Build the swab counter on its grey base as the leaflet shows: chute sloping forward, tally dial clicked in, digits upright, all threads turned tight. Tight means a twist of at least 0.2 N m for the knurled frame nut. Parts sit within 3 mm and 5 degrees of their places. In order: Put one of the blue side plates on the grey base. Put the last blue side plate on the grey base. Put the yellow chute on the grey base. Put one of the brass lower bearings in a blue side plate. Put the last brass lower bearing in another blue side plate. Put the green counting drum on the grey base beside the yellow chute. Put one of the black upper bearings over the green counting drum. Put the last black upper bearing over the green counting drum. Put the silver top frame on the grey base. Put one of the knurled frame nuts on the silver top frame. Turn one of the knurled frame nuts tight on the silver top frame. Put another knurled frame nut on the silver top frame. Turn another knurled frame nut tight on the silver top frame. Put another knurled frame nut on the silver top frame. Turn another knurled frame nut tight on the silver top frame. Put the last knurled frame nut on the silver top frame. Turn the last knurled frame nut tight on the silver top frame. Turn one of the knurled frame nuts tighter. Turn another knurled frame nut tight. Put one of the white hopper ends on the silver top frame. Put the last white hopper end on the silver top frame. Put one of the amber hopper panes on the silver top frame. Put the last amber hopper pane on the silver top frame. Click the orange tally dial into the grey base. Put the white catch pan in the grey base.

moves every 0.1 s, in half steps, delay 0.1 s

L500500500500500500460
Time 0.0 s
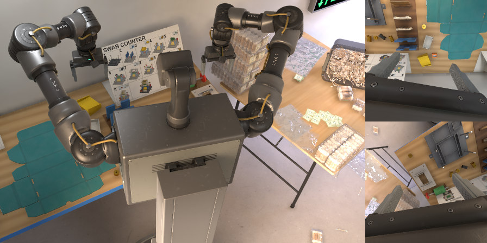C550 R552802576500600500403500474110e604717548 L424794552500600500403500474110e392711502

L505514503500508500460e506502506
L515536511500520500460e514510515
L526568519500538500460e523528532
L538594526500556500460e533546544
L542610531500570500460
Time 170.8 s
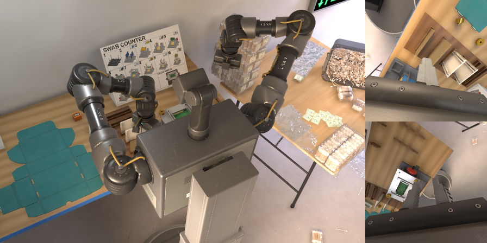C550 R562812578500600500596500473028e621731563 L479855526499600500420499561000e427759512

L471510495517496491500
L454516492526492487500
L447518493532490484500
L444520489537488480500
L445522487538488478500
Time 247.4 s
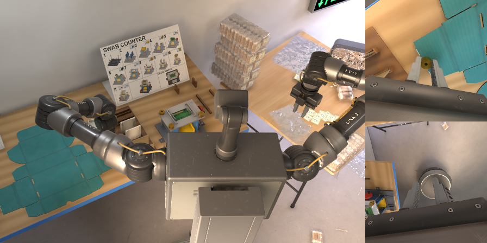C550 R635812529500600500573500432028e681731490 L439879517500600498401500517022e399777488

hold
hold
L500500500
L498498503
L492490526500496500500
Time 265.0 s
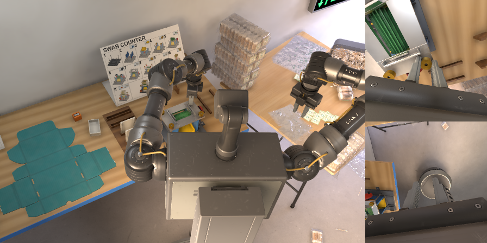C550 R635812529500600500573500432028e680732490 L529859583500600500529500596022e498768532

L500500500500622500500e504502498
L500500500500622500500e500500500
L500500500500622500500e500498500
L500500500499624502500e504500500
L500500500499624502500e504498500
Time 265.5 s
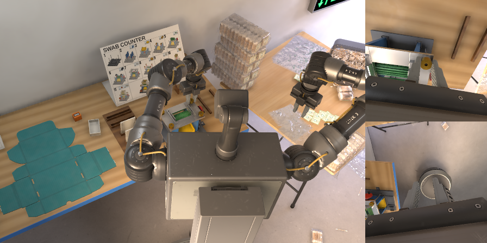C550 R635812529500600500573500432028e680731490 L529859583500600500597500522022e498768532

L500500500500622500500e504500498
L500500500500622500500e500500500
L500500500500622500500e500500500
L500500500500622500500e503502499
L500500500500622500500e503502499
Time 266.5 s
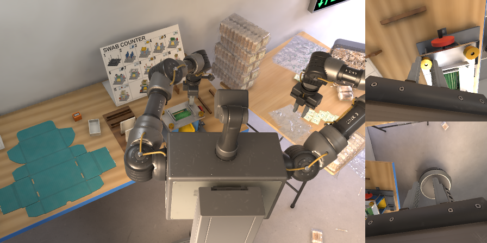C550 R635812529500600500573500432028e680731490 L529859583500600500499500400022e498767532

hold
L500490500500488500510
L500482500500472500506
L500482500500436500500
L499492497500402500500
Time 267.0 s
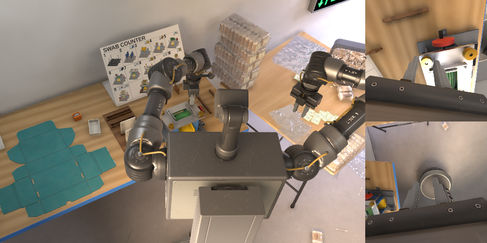C550 R635812530500600500573500432028e680731490 L529856584500600500519500402030e498766532

L499500497500382500500
L497500501500378500500
L497502501499378502500
L500500500499380502500e506510501
L501500498500380500500e501496498
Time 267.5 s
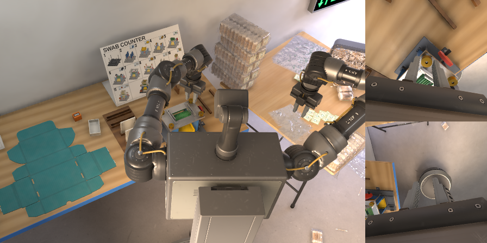C550 R635812530500600500573500432028e680732490 L529857583500600500594500465028e498772533

L501498498500380500500
L498498499500378500500e499498502
L498504499500378500500e501502498
L499500502500380500500e497492501
L500500500500378500500
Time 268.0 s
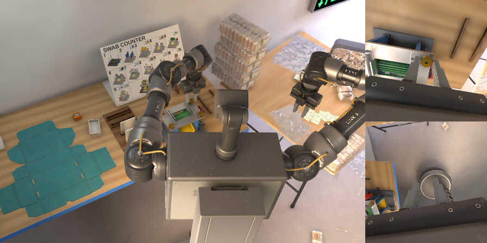C550 R635812530500600500573500432028e680732490 L529856584500600500577500563028e498771533

L501498498500378500500e500502500
L499500497500378500500e498498499
L498500499500380500500e497496501
L498500499500380500500e500500500
L500498500500378500500e502502501
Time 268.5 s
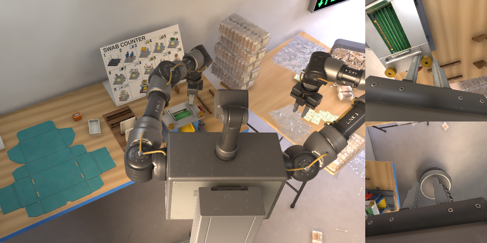C550 R635812529500600500573500432028e681731490 L529856583500600500484500599028e497771533

L500500500500378500500e500500500
L500502500500378500500e500500500
L500500500500378500500e500498500
L500506500500376500500e504508500
L500516500500382500500e506516501
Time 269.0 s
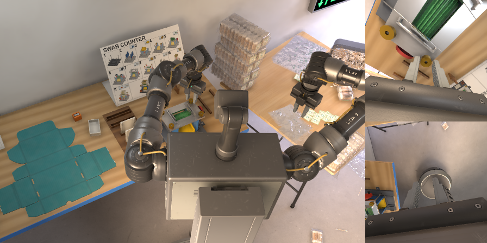C550 R635812529500600500573500432028e680731490 L529857583500600500406500535028e498772533

L500514500500422500500
L500508500500468500500
hold
hold
hold
L500498500500508500472
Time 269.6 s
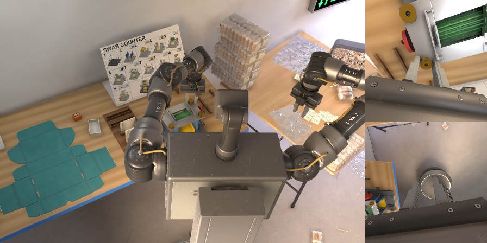C550 R635812529500600500573500432028e680732490 L529859583500600500400500501028e498774533

L500498500500524500500
L500500500500562500500
L500500500500596500500
L500500500500618500500
L500500500500622500500
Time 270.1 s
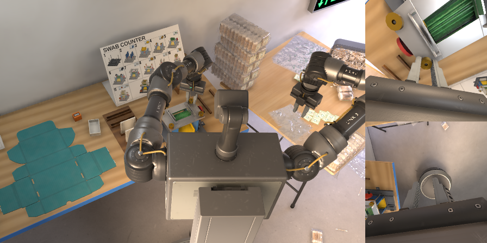C550 R635812529500600500573500432028e680731490 L529859583500600500412500547022e498771533

L500500500500624500500
L500500500500622500500e497490501
L500500500500622500500
L500500500500622500500e500502500
L500500500500624500500e500504500
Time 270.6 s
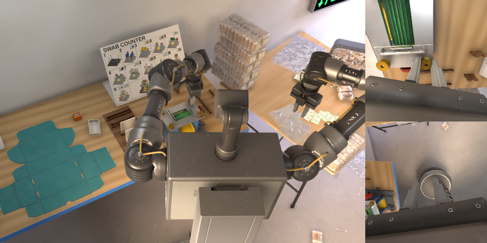C550 R635812529500600500573500432028e680731490 L529859583500600500497500600022e498768532

L500500500500624500500e500504500
L500500500500624500500e500500500
L500500500500624500500e500500500
L500500500500624500500e500500500
L500500500500624500500e500496500
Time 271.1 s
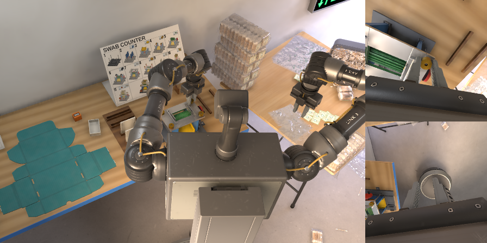C550 R635812529500600500573500432028e680732490 L529859583500600500585500552022e498768532

L500500500500624500500e499500502
L500500500500624500500e499502502
L500500500500626500500e500500500
L500500500500626500500e500496500
L499500497500626500500e501498498
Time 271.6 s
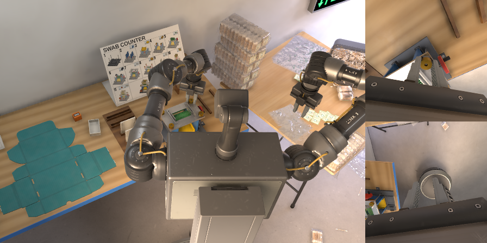C550 R635812529500600500573500432028e680732490 L529859583500600500588500453025e498768532

L498500499500626500500e497500501
L500500500500626500500e500500500
L500500500500618500500e500498500
L500500500500580500500
hold
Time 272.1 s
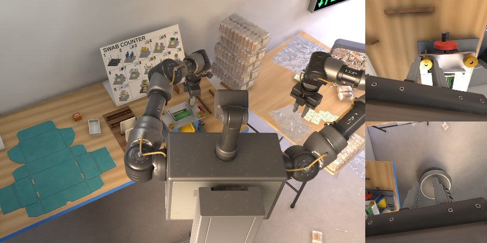C550 R635812529500600500573500432028e680731490 L529859583500600500506500400024e498767532

L500500500500508500500
hold
hold
L500490500500488500510
L500482500500470500506
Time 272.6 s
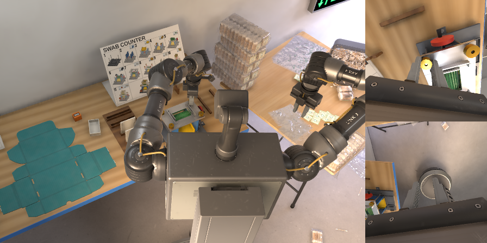C550 R635812529500600500573500432028e680732490 L529859583500600500498500400023e498767532

L500480500500432500500
L499490497500398500500
L499500497500380500500
L497502501500374500500
L497502501500372500500e500514500
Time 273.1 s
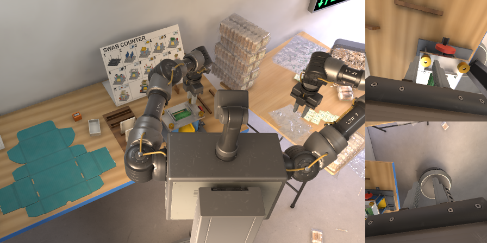C550 R635812529500600500573500432028e680732490 L529856583500600500565500424029e497771533

L500500500500374500500e503504499
L501498498500374500500e500498500
L501500498500374500500e500498500
L498500499500374500500e503498499
Re499498502 L500500500500374500500e503500499
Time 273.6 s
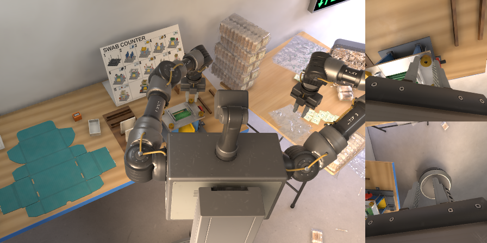C550 R635812529500600500573500432028e680731490 L529856583500600500598500522029e497771533

L500500500500372500500e503504499
L498502499500372500500e498504499
L500498500500372500500e499496502
L498502499500382500500e497498501
L500508500500420500500
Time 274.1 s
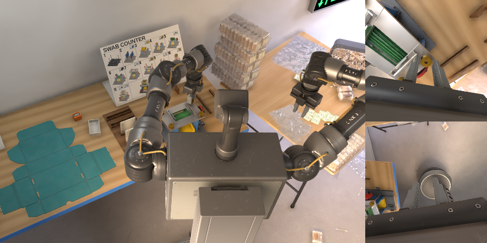C550 R635812529500600500573500432028e680732490 L529856583500600500526500597029e497771533

L500516500500464500500
L501514498
L500506500
hold
hold
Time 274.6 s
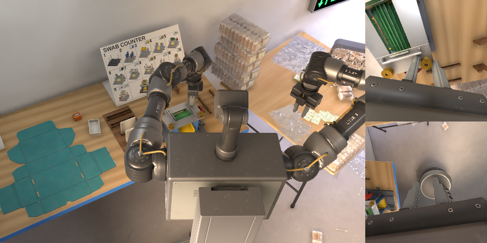C550 R635812529500600500573500432028e680732490 L529859583500600500500500600029e498773533

hold
L500500500500510500471
L500500500500520500500
L500500500500530500500
L500500500500532500500
L500500500500524500500
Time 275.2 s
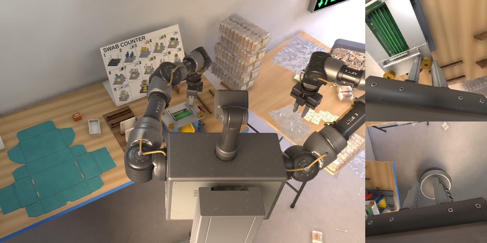C550 R635812529500600500573500432028e680732490 L529859583500600500515500599023e498772533

hold
hold
hold
L500500500500546500504
L500500500500592500500
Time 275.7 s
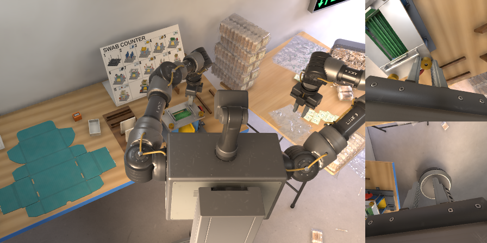C550 R635812529500600500573500432028e680732490 L529859583500600500523500597023e498772533

L500500500500618500500
L500500500500620500504
L500500500500618500500e500490500
L500498500500616500500e496502502
L500498500500616500500
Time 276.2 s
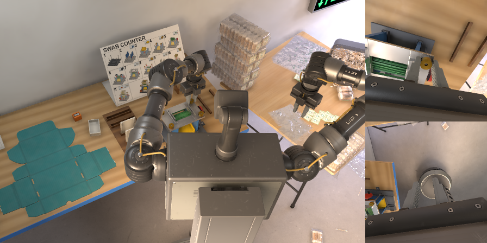C550 R635812529500600500573500432028e680731490 L529859583500600500594500535023e498768532

L499498502500608500504e500498500
L500498500500576500500
L500500500500534500504
hold
hold
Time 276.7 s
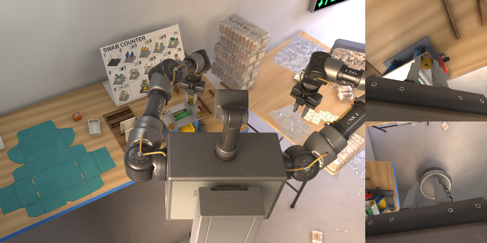C550 R635812529500600500573500432028e680732490 L529859583500600500597500475024e498768532

hold
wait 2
L500500500500500500510
L500500500500500500505
hold
hold
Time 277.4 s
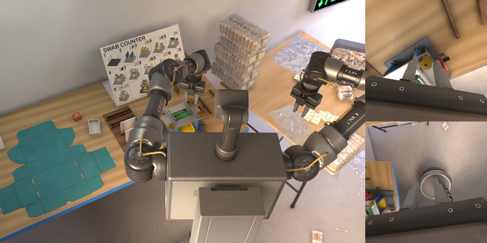C550 R635812529500600500573500432028e680732490 L529859583500600500597500475029e498768532

L497486498500498500500
L493466496500492500500
L481454489500470500500
L462462478500436500500
L446476469500408500500
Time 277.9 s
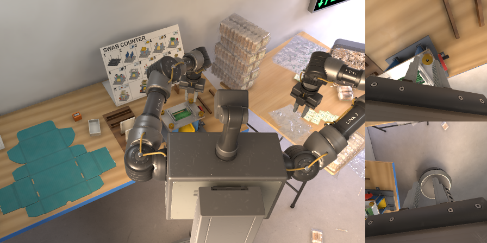C550 R636812529500600500573500432028e680732490 L527853582499600500599501488029e491763533

L438490467500394500500
L438500467500388500500e408502500
L438502467500386500500e418488495
L441502466500384500500e424486491
L440500464498386499500e425494490
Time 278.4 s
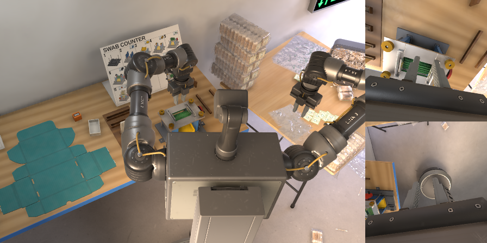C550 R635812530500600500573500432028e680732490 L512851574500600501569500572029e469761532

L442502465498392499500e425500487
L441506466498398499500e434494486
L445512471500416500500e443500486
L455514474500440500500
L470512480500466500500
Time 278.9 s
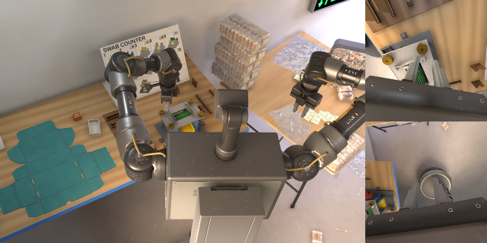C550 R635812529500600500573500432028e681732490 L498853566500600501493499600029e453761529

L484508491
hold
L500500500
hold
L500500500
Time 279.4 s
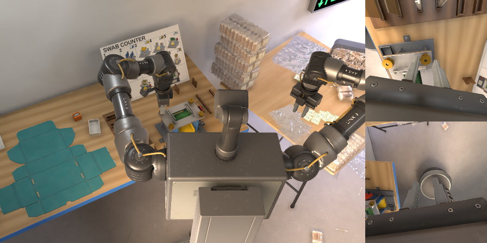C550 R635812530500600500573500432028e680732490 L495854564500600500483500599029e451762528

L500506500500498500500
L501512498
L501518498
L500520500
L500518500
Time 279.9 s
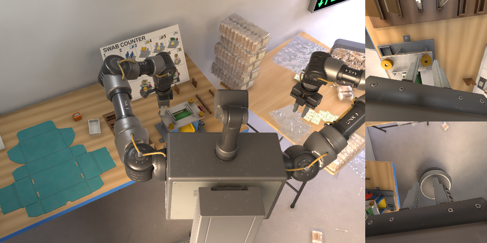C550 R635812529500600500573500432028e680732490 L495856564500600500482500598029e451764529

L500512500
L500506500
hold
hold
hold
